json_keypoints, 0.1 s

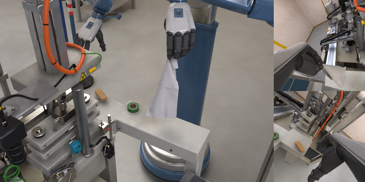R 662 -207 196, 0 0 -100, 100 0 0, 136, tips 21 -15 175, 30 148 177, 6 149 178, -18 150 173, -40 147 146. L 722 303 425, 3 2 -100, -81 -59 -4, 0, tips 22 -62 174, 29 -79 178, 6 -75 177, -18 -72 173, -40 -75 155. Camera 1650 828 1087, -62 -47 -63, -60 80 -1
{"right": {"points": [662.4, -206.8, 316.1, 584.0, -206.7, 196.3, 740.3, -207.0, 196.0], "thumb": [21.2, -15.4, 175.3], "index": [29.9, 148.5, 177.0], "middle": [5.6, 149.2, 177.9], "ring": [-17.8, 149.7, 172.7], "little": [-39.9, 147.0, 145.9]}, "left": {"points": [718.5, 300.0, 544.5, 713.8, 297.1, 424.2, 729.9, 308.9, 424.9], "thumb": [21.6, -61.9, 174.5], "index": [29.3, -79.3, 178.3], "middle": [5.7, -75.5, 177.1], "ring": [-17.6, -72.2, 172.6], "little": [-39.5, -74.9, 155.0]}}

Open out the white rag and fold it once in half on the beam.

{"right": {"points": [662.4, -206.6, 316.1, 584.0, -206.6, 196.3, 740.3, -206.8, 196.0]}, "left": {"points": [718.3, 300.1, 544.6, 713.6, 297.2, 424.3, 729.8, 309.0, 425.0], "thumb": [24.8, -88.3, 162.3], "index": [28.5, -60.5, 171.1], "middle": [6.4, -67.5, 173.2], "ring": [-17.6, -73.0, 172.6], "little": [-39.4, -75.3, 155.0]}}
